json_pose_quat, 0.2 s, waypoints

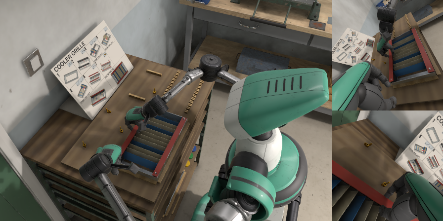R 548 5 68, 2 -1 -100, 100 1 2, 8, tips 16 31 124, 16 62 125, 7 45 63, -10 43 56, -22 42 51. L 471 257 200, 0 -6 -100, -33 94 -6, 12, tips 15 -28 124, 15 -66 126, 7 -44 74, -10 -40 66, -21 -39 60. Base. Camera 121 662 1080, 26 -60 -75, -91 -40 1
{"right": {"position": [0.548, 0.005, 0.068], "rotation": [0.013, 0.703, 0.712, 0.003], "gripper": 0.008, "thumb": [0.016, 0.031, 0.124], "index": [0.016, 0.062, 0.125], "middle": [0.007, 0.045, 0.063], "ring": [-0.010, 0.043, 0.056], "little": [-0.022, 0.042, 0.051]}, "left": {"position": [0.471, 0.257, 0.200], "rotation": [0.004, 0.168, -0.985, 0.029], "gripper": 0.012, "thumb": [0.015, -0.028, 0.124], "index": [0.015, -0.066, 0.126], "middle": [0.007, -0.044, 0.074], "ring": [-0.010, -0.040, 0.066], "little": [-0.021, -0.039, 0.060]}, "base": [0.000, 0.000, 0.000]}

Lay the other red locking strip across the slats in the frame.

{"right": {"position": [0.548, 0.004, 0.067], "rotation": [0.013, 0.702, 0.712, 0.004], "gripper": 0.000, "thumb": [0.018, 0.049, 0.118], "index": [0.019, 0.045, 0.119], "little": [-0.022, 0.042, 0.050]}, "left": {"thumb": [0.015, -0.027, 0.124], "index": [0.015, -0.066, 0.125], "ring": [-0.010, -0.041, 0.066]}}
